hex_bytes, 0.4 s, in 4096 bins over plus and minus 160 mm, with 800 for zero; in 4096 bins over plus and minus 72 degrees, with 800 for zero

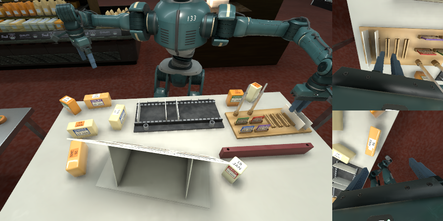R -397 362 690, 1 100 0, -70 1 72, 110. L 567 485 456, 1 100 1, -99 0 11, 18. Base. Camera 595, -1 73 69, 100 2 0

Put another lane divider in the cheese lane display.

8008008008008008000007506A28D27FC7FD701D5A800800800
